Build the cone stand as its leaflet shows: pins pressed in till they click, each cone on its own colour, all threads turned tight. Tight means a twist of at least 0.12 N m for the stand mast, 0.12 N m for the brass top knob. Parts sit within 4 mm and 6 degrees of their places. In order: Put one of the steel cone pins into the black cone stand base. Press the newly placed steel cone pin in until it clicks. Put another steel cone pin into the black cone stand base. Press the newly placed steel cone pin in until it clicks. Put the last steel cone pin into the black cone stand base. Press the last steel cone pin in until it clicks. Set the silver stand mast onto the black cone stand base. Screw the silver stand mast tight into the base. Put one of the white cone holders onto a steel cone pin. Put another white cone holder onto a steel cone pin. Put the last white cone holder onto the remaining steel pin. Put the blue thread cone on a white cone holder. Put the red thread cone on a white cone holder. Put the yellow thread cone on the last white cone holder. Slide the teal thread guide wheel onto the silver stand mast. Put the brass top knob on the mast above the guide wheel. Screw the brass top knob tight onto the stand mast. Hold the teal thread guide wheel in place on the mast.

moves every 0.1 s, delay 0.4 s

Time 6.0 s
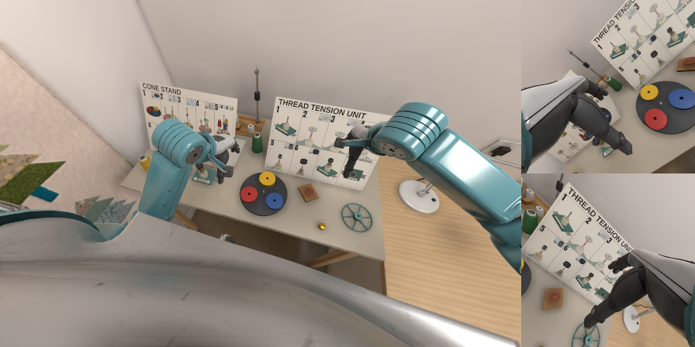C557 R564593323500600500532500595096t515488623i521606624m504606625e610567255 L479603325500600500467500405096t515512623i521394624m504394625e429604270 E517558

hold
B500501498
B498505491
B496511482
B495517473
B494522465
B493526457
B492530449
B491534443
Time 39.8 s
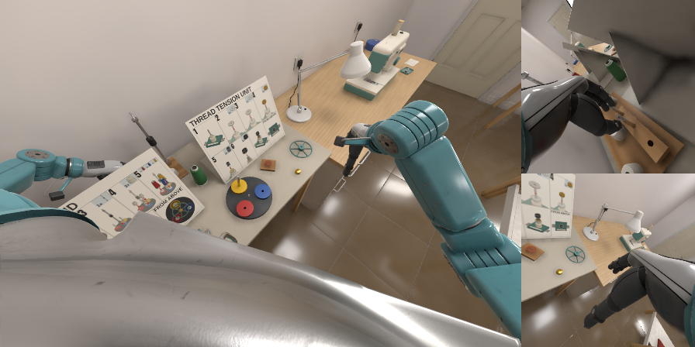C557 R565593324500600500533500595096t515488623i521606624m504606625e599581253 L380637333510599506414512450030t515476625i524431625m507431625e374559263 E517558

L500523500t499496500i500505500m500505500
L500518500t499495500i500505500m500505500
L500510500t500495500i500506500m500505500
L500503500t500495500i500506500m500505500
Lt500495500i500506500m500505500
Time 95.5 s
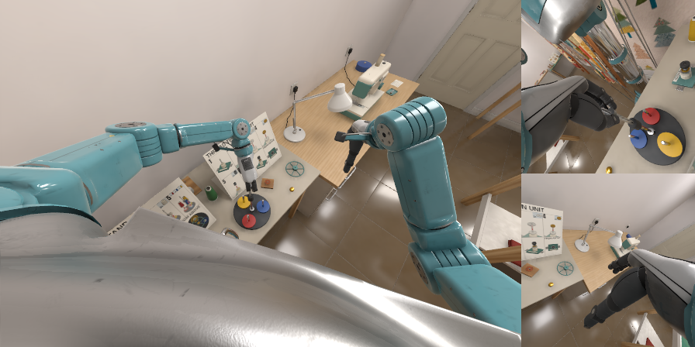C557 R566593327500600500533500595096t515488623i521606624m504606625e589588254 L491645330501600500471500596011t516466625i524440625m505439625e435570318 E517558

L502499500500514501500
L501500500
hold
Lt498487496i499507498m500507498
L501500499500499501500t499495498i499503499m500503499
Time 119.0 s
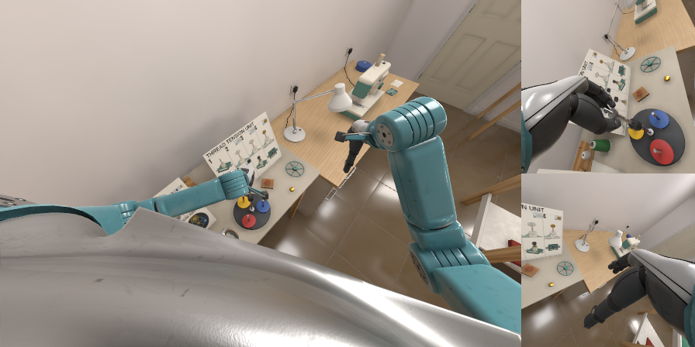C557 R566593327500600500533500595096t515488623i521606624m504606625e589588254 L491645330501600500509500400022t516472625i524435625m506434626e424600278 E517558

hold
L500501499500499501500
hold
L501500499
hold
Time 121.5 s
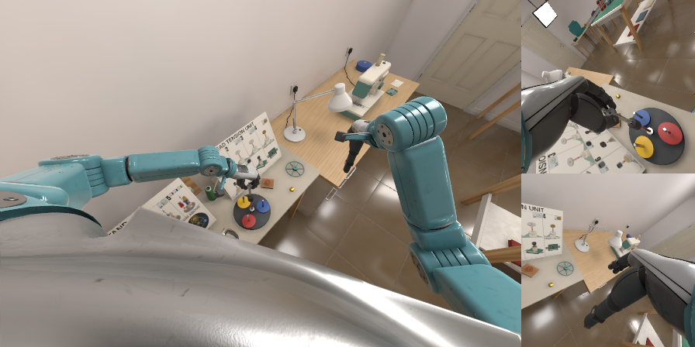C557 R566593327500600500533500595096t515488623i521606624m504606625e589588254 L491646329499600500403499475011t515466624i524439625m505440625e404576300 E517558

L501499501499551500500
L501499501500553500500
L501499501500554500500
L501499500500554500500
L501499500500553501500e550493513
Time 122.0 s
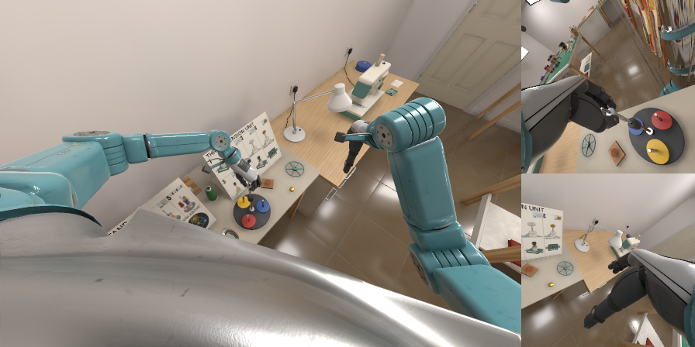C557 R566593327500600500533500595096t515488623i521606624m504606625e588588254 L491646330500600500414500551011t516465624i524439625m505440625e414570311 E517558

L502499500501553501500
L502499500501554501500t500481493m500510496e543490506
L501499499501554500500
L501499500500540501500
L501499500500519501500
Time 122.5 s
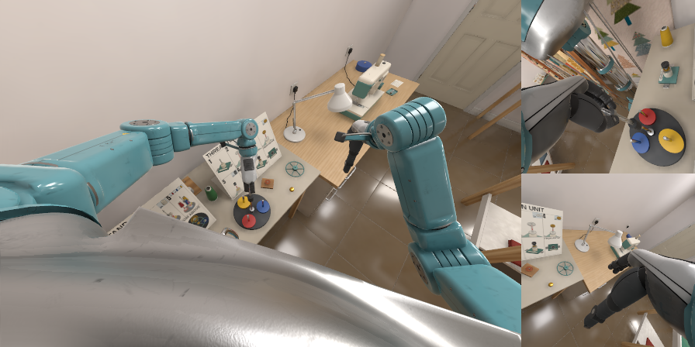C557 R566593327500600500533500595096t515488623i521606624m504606625e588588254 L492646330501600500504500600011t516466624i524439625m505440625e444569319 E517558

hold
Lt498488496i499507498m500507497
hold
L500499500500499500500t499494498i500503499m500503498
L500499500500497500500t501500500i499500500m500501500
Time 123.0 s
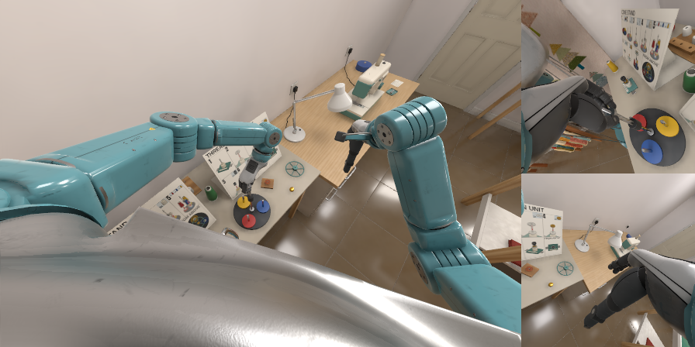C557 R566593327500600500533500595096t515488623i521606624m504606625e588588254 L492646330500600499557501582011t516466624i524439625m506440625e455567319 E517558

L500500500500483500500t500501500i500499500m500499500
L500500500501463500500t500501500i500498500m500499500e480502501
L499500500500450500500t500501500i500498500m500498500
L498500500500446500500t500502500i500498500m500498500
L498501500500445499500m500498500
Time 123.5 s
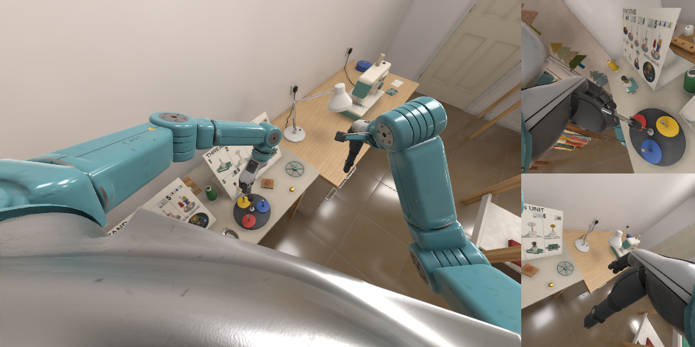C557 R566593327500600500533500595096t515488623i521606624m504606625e588588254 L492646330500600499553501585014t516467624i524438625m506439625e454567319 E517558

L499500500500445499500e448503490
L499500499500446500500t500501500m500499500
L499500499500446500500t500501500
L499500499500448499500m501499500e454497482
L499500499500451499500t500501500
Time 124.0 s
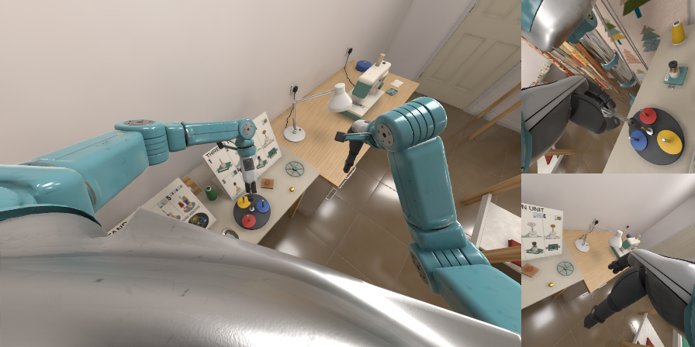C557 R566593327500600500533500595096t515488623i521606624m504606625e589588254 L491646330500600500465500594019t515470624i524435625m506436625e437569318 E517558

L499501498500454499500
L500500498500457499500e475503482
L501500497500460499500e480517474
L501500497500460499500e486527468
L500500499501458499500
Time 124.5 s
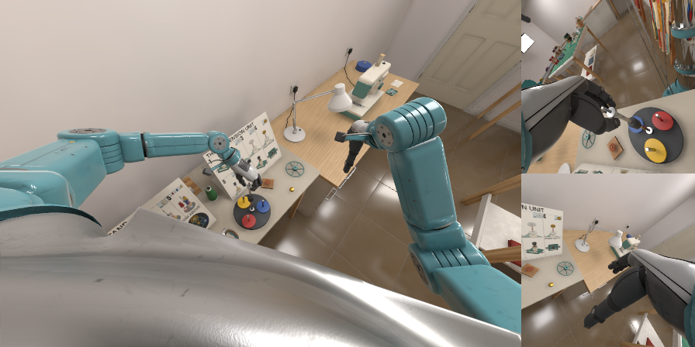C557 R566593327500600500533500595096t515488623i521606624m504606625e589588254 L491646330498600500402498518021t515471624i524435625m507435625e410568310 E517558

L501500500501455500500
L501500500501451500500
L501500500501447500500
L500500500501445500500
L501500499500445501500
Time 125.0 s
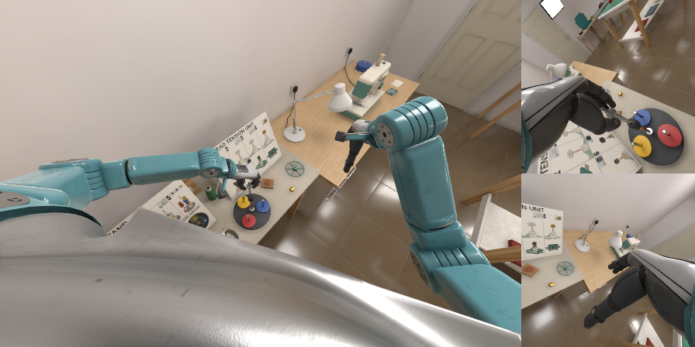C557 R566593327500600500533500595096t515488623i521606624m504606625e589588254 L491646329500600499417499444021t515471624i524435625m507435626e404580295 E517558

L501501499500445501500e553530478
L501501499500445501500
L501501499500445501500
L502501498499449501500
L502500498499468502500e538503499
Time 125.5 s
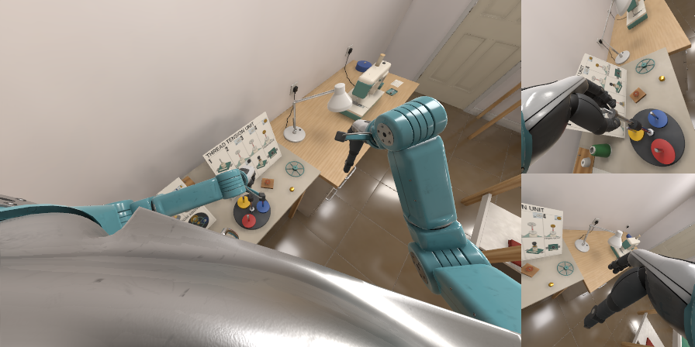C557 R566593327500600500533500595096t515488623i521606624m504606625e589588254 L492646330501600500501500400021t515471624i524435625m507435626e422600279 E517558

hold
L500501499500498501500
hold
hold
hold
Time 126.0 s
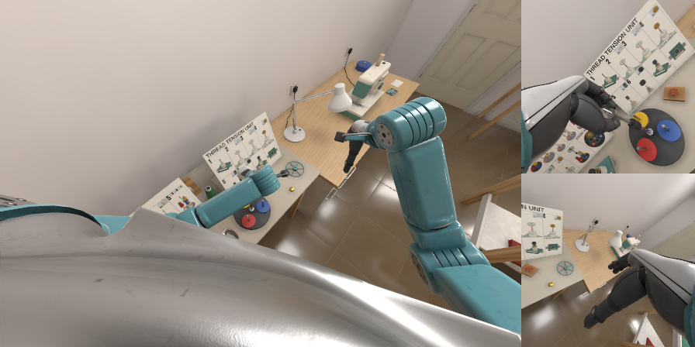C557 R566593327500600500533500595096t515488623i521606624m504606625e588588254 L492646330500600500564500423021t515471624i524435625m507435626e443604274 E517558

hold
hold
L500501500
hold
hold
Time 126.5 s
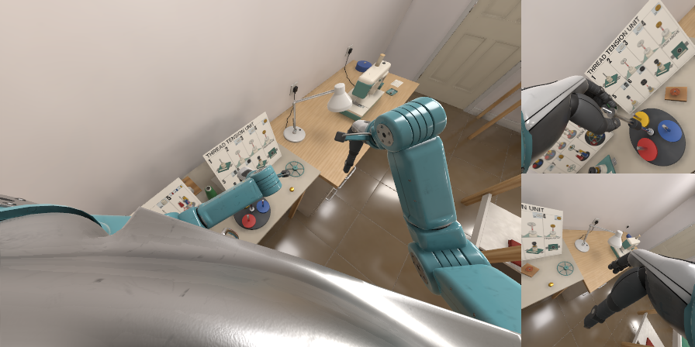C557 R566593327500600500533500595096t515488623i521606624m504606625e588588254 L492646329500600500565500424021t515471624i524435625m507435626e444604274 E517558

hold
L500500500500501500500t500495500i500505500m500506500
L500499501500503500500
L499499500500505500500i500506500
L500499500500508500500t500501500i500506500m500500499
L500500500500520500500t501493498i499504499m500504498
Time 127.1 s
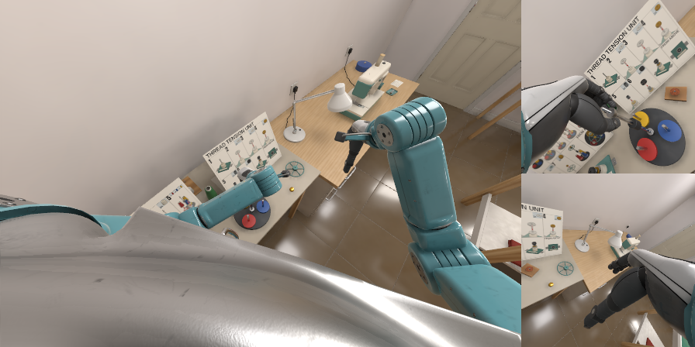C557 R566593327500600500533500595096t515488623i521606624m504606625e588588254 L492646329500600500565500424021t515471624i524435625m507435626e444604274 E517558

L500500500500537500500t501484495i498507497m499508496
L499500499499548500500i498505497e445488511
L499500499499552499500t501483494i498507497m499508497
L499499500500553499500t500483494i498509497m500509497
L499499500500553499500t498481493i498511496m500509496
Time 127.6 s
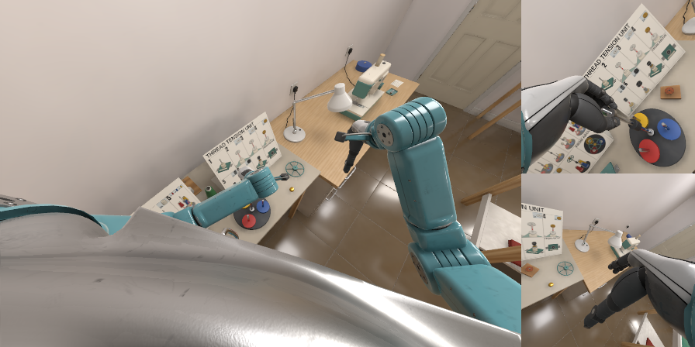C557 R566593327500600500533500595096t515488623i521606624m504606625e588588254 L492646330500600500545500410013t516468624i524440626m507439625e434603275 E517558

L500499500499553499500t495482493e459462530
L500499500499553499500t493482493m500507497
L500500500500480500500t491483494i498512496
hold
Lt490482493m501505498
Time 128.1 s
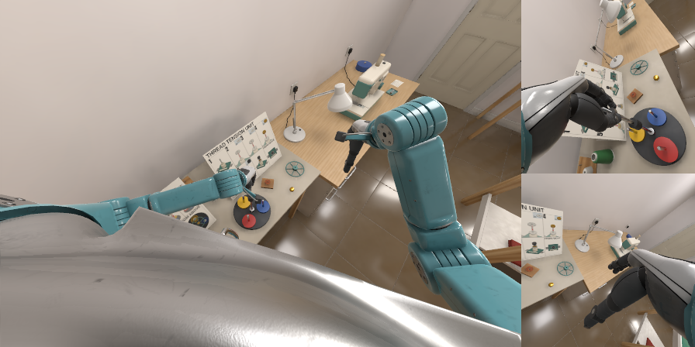C557 R566593327500600500533500595096t515488623i521606624m504606625e589588254 L491646329499600500452500412010t522465624i523439626m506442625e408589287 E517558

L500500500501496500500
L499500501i499511496m500509496
Lt497491497i499505498m500505498
Lt501500500i499500500m499500500
Lt500501500i499499500m500499500
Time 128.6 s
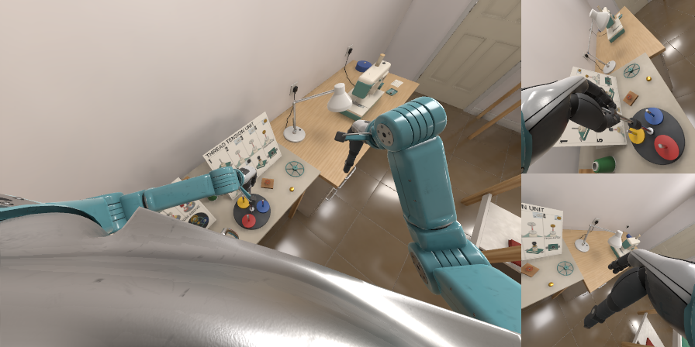C557 R565593327500600500533500595096t515488623i521606624m504606625e588588254 L491646330499600500459499409011t517465624i524439625m506440625e411593285 E517558

Lt500501500i500498500m500498500
Lt500502500i500498500m500498500
Lt500502500i500497500m500497500
Lt500502500m500497500
hold
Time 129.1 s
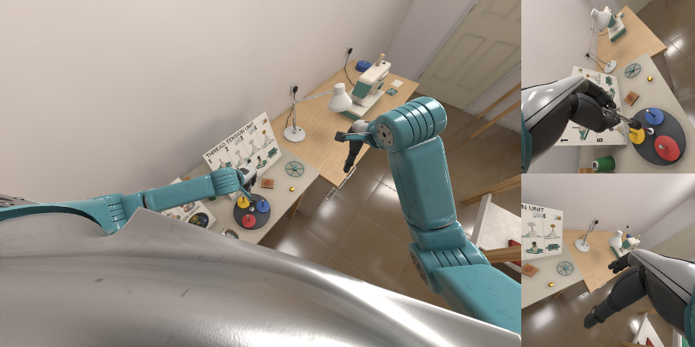C557 R566593327500600500533500595096t515488623i521606624m504606625e588588254 L491646330499600500460500409014t518467624i524438626m505439625e412593284 E517558

Lt499502500
Lt498501500m501500500
Lt498501500m501500500
hold
Lt499501500
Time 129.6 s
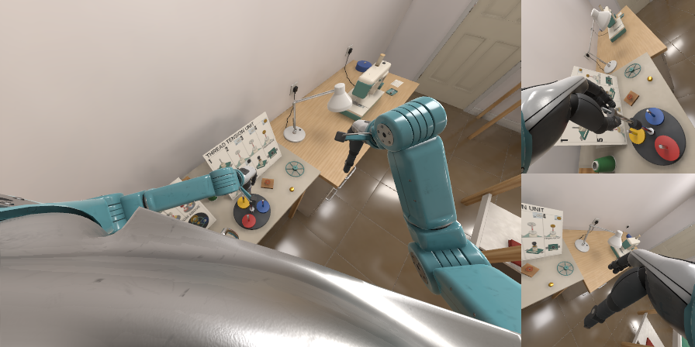C557 R566593327500600500533500595096t515488623i521606624m504606625e589588254 L491646329499600500460500409021t517471624i524435626m506435625e412593284 E517558

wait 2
Lt500495500i500506500m500505500
L499500500500500499500t500495500
Li500506500m500505500
L499500500t500501500i500501500
Lt501490497i499507498m500505498
L499500500500501500500t502478492i498512495m499510495
Lt503470487i497517493m499514493
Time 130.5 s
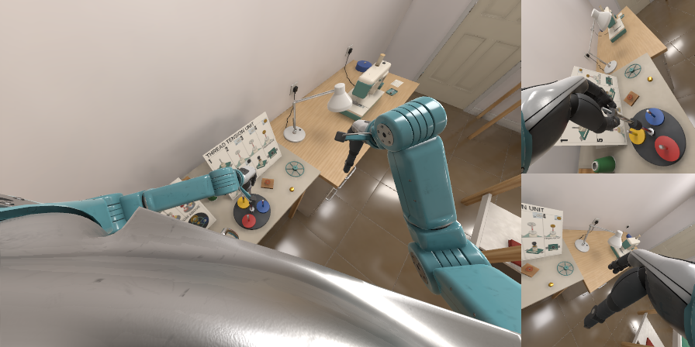C557 R566593327500600500533500595096t515488623i521606624m504606625e588588254 L491646330500600500459500409015t515468625i524438626m506439626e411593284 E517558

hold
L500499500500501500500i496517494
Lt502475490i496515495m500512495
L500499500501504500500t501481493i497513496m500509496
L499499500501508500500
L499500500500512500500i498513495
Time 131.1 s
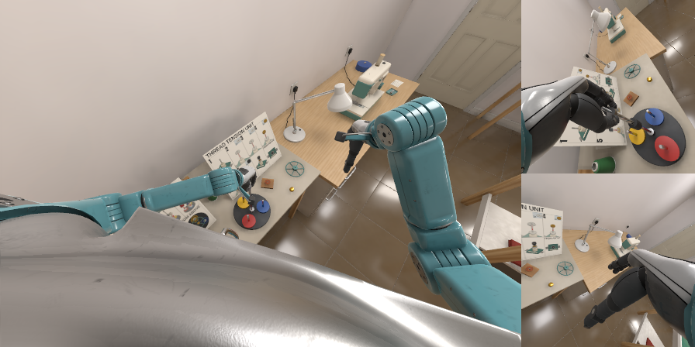C557 R566593327500600500533500595096t515488623i521606624m504606625e588588254 L491646330500600500458500409010t516466624i525439626m506441625e411592284 E517558

L499500501499516500500
L499499501500519500500t501477491i497515494m499510495
L499499500500520500500t500475490i497517494m499510495
L500500500500520500500t499472488i497519493m499511495
L500499501500520500500
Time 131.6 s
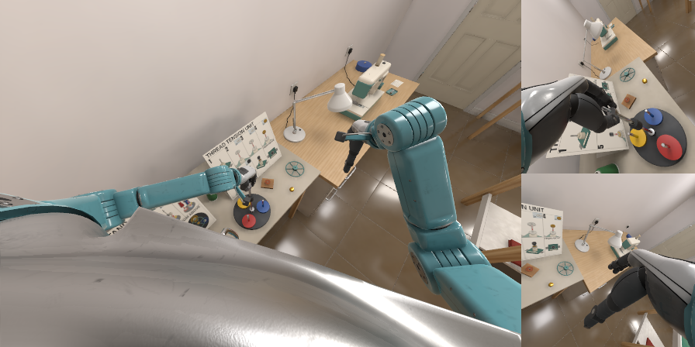C557 R566593327500600500533500595096t515488623i521606624m504606625e588588254 L491646330500600500443501418011t517466624i524439626m506442625e407589287 E517558

L500499501500515500500t497473488
L500499500500507500500t495473488m500508495
hold
L500499500
Lt493474488i496520492
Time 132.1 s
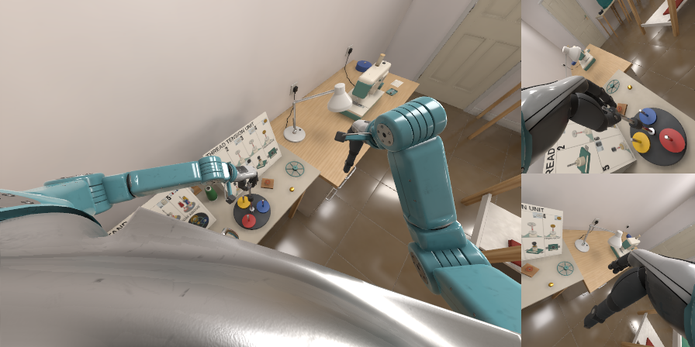C557 R566593327500600500533500595096t515488623i521606624m504606625e589588254 L491646330500600501419501441008t521465624i525438626m505445624e404582293 E517558

hold
hold
L500498500t492474488m501508496
hold
hold
L500498500
Lt490474488
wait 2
Lt495487495i497510497m500504498
Lt501500500i500501500m500501500
L500498500t500501500i500499500m500499500
Lt500501500i500499500m500498500
Lt499501499i500498499m500497499
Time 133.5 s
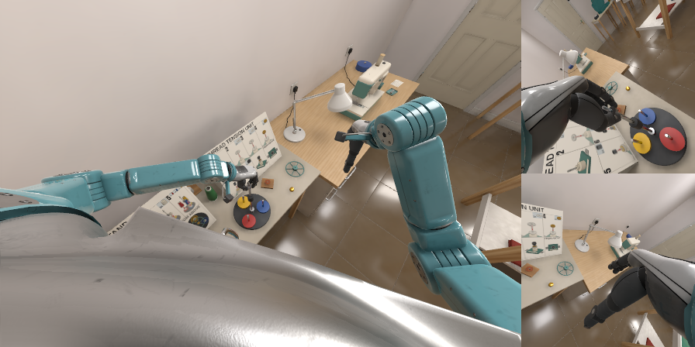C557 R566593327500600500533500595096t515488623i521606624m504606625e588588254 L491646330500600501419501442009t521464624i526438626m506443624e403581293 E517558

Lt499502499i500498499m500497499
Lt497504500i499496499m500494500
Lt495504501i498498500m500494501
Li498500500
Lt496501501m500499501
Lt498500500i499501500
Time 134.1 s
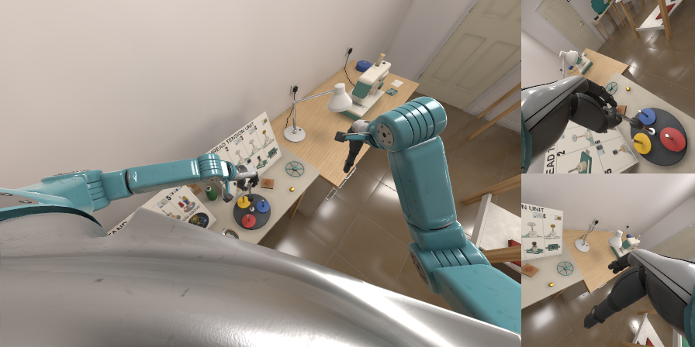C557 R566593327500600500533500595096t515488623i521606624m504606625e589588254 L491645330500600501418501442015t521468623i527436626m506440624e403581294 E517558

Li499501500
hold
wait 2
L500501500
hold
hold
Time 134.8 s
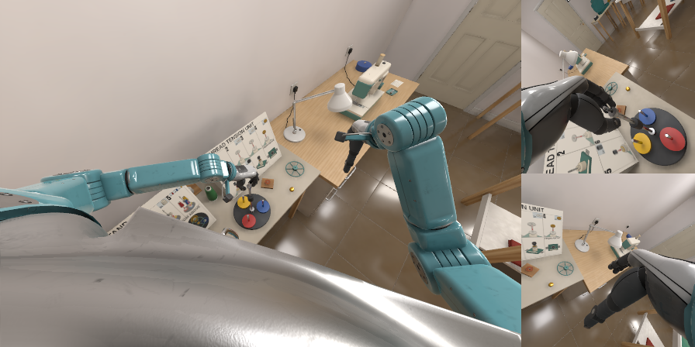C557 R566593327500600500533500595096t515488623i521606624m504606625e588588254 L491645330500600501418501442022t516471624i524435626m506435625e403581294 E517558

hold
L500487500t499506500i500495500m500494500
L499472500t499511500i500489500m500489500
L496458502499502500500t500514500i500486500m500486500
L492452503499505501500t500510500i500490500
L482458509498510503500
L471470514497515505500
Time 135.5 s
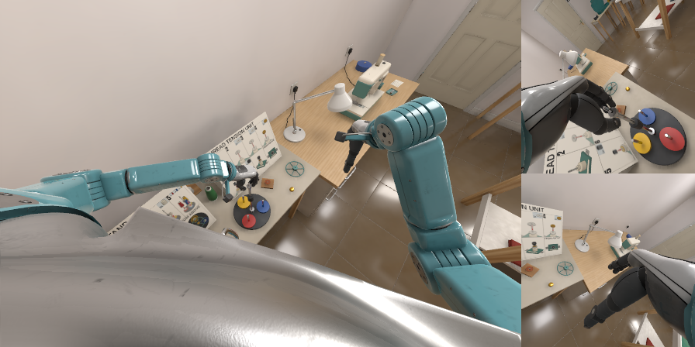C557 R566593327500600500533500595096t515488623i521606624m504606625e588588254 L491642330500600501418501442026t515474624i524433626m506433625e402579294 E517558

L461482520497517505500
L454491523498515504500
L450499524499511502500
L449505523499507500500
L449509523500505500500
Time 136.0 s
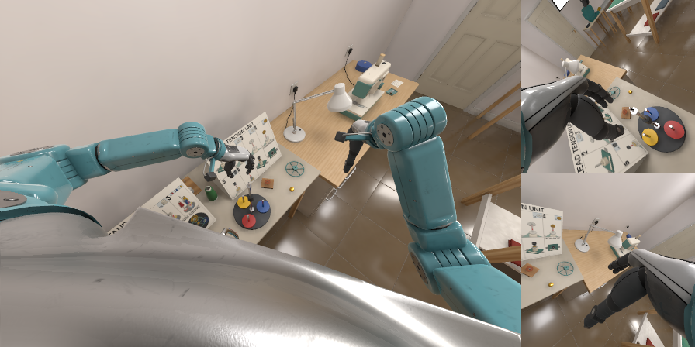C557 R566593327500600500533500595096t515488623i521606624m504606625e588588254 L481622335495600499410495457050t515486624i524421626m506420625e393563300 E517558

L449510523500504500500
L449511523500504500500
L449512522500504500500
L449513519501502499500
L448516515501498499500
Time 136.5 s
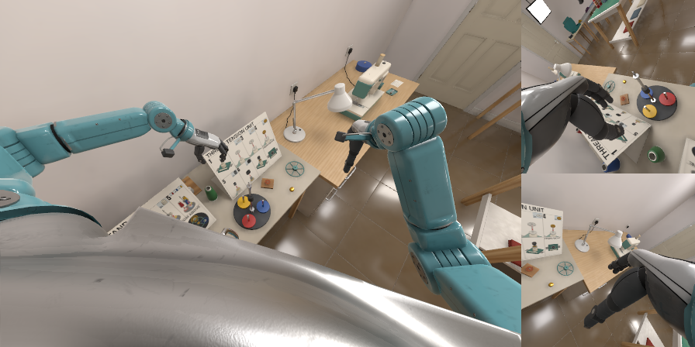C557 R566593327500600500533500595096t515488623i521606624m504606625e589588254 L455623348493600498404492473050t515486624i524421626m506420625e385554296 E517558

L447519510501494498500
L448522505501491498500
L451527501502488498500
L456530498502487497500
L469532498501491498500
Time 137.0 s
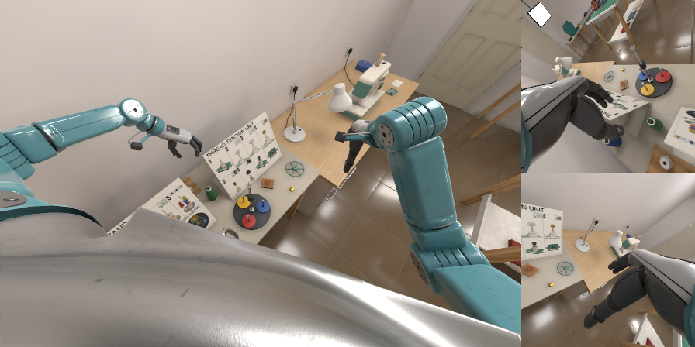C557 R566593327500600500533500595096t515488623i521606624m504606625e588588254 L430630358495600499403495475050t515486624i524421626m506420625e385554294 E517558

L484531499501495500500e510517504
L495520500
L499507501
L500501500500500500500
hold
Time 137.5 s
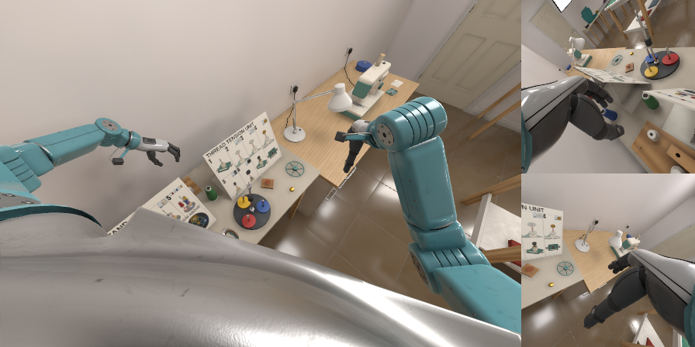C557 R566593327500600500533500595096t515488623i521606624m504606625e589588254 L406646360501600500410501456050t515486624i524421626m506420625e387563292 E517558

hold
hold
hold
R500503500 L501503500e501506499
R500508500e496510499 L500508500e502514497
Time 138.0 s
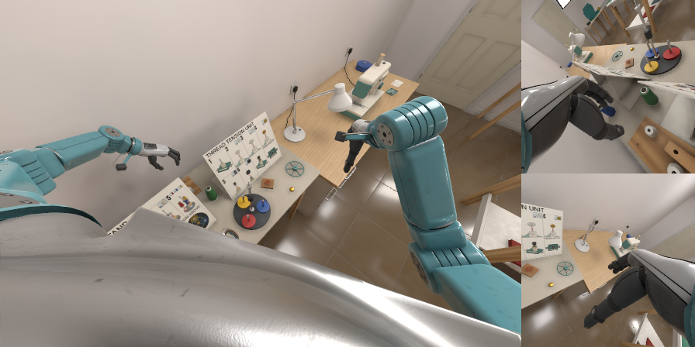C557 R566593327500600500533500595096t515488623i521606624m504606625e589588254 L405649360500600501410501455050t515486624i524421626m506420625e387563292 E517558

R500514500e495517500 L500514500e502521496
R500518500e495522500 L500518500e501525497
R500523500e495524499 L500523500e503529497
R500527500e496526496 L500527500e506532499
R500525500e497524498 L500525500e505529499
R500521500e497522500 L500521500e502525499
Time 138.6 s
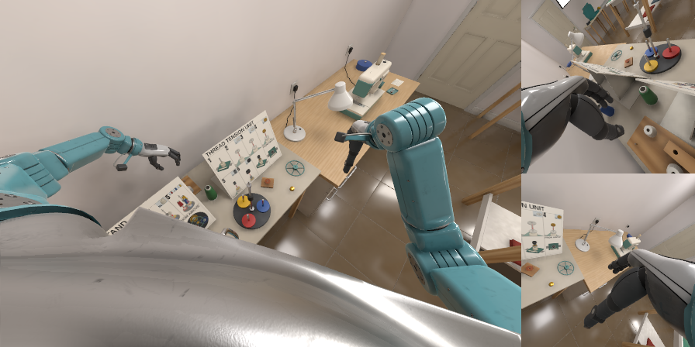C557 R566593327500600500533500595096t515488623i521606624m504606625e587590254 L405649360500600501410501455050t515486624i524421626m506420625e388568291 E517558

R500520500e497522500 L500520500e501524499
R500519500e498522501 L500520500e501523499
R500520500e498522501 L500520500e501524499
R500521500e498522500 L500521500e502524499
R499521500e498522500 L500520500e502524499
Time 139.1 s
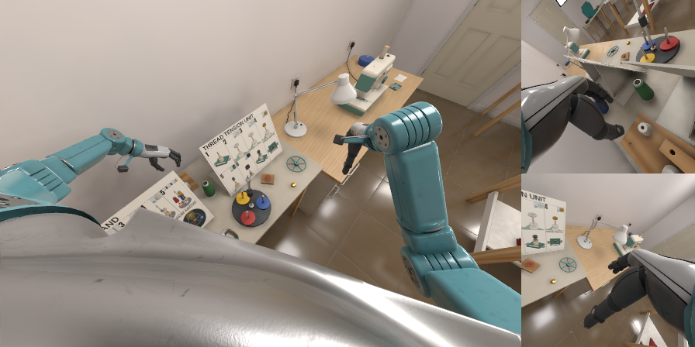C557 R566595326500600500533500595096t515488623i521606624m504606625e585592253 L405651359500600501410501456050t515486624i524421626m506420625e390571290 E517558

R500519500e498521501 L500519500e501522499
R500519500e498521501 L500520500e501523499
R500521500e498522500 L500521500e502524500
R500520500e498522501 L500519500e501522499
R500518500e498521502 L500518500e500522499
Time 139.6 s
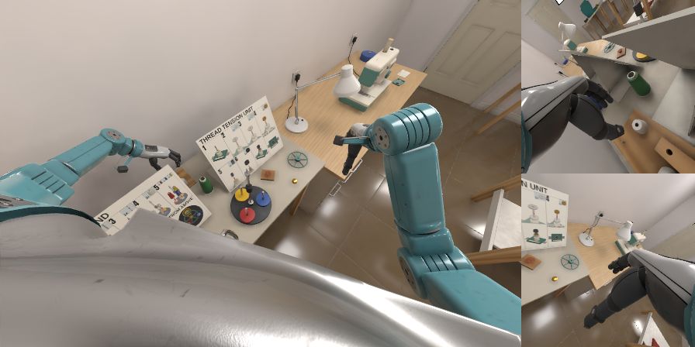C557 R565595326500600500532500595096t515488623i521606624m504606625e584593252 L405651359500600501410501455050t515486624i524421626m506420625e390573288 E517558

R500519500e498521502 L500519500e501523499
R500520500e498522501 L500521500e502524499
R500521500e497523500 L500521500e502524500
R500520500e496522501 L500520500e502524499
R500517500e496521502 L500517500e501523498
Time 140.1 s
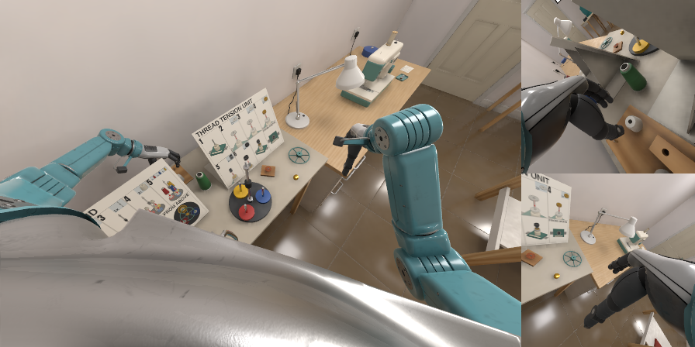C557 R565595325500600500533500595096t515488623i521606624m504606625e582593252 L405651358500600501410501456050t515486624i524421626m506420625e391575287 E517558

R500513500e497519505 L500513500e499521497
R500508500e497513504 L500508500e499515497
Re497506502 Le501508499
R500500500
hold
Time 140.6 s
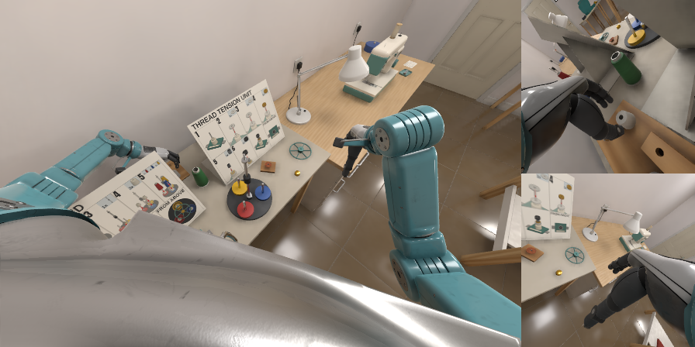C557 R565594324500600500533500595096t515488623i521606624m504606625e580594252 L404650357500600501410501455050t515486624i524421626m506420625e391576285 E517558

hold
hold
hold
L501500500e495492503
Le491485505
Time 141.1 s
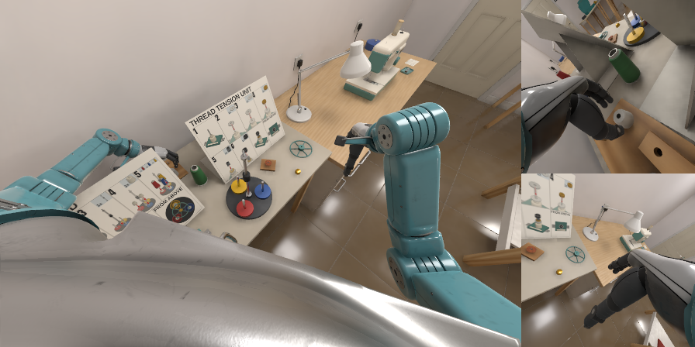C557 R565593324500600500533500595096t515488623i521606624m504606625e579593252 L404649357500600501410501455050t515486624i524421626m506420625e391576284 E517558

Le491484506
Le492485506
Le494486507
Le495487507
Le496487507
Le497488508
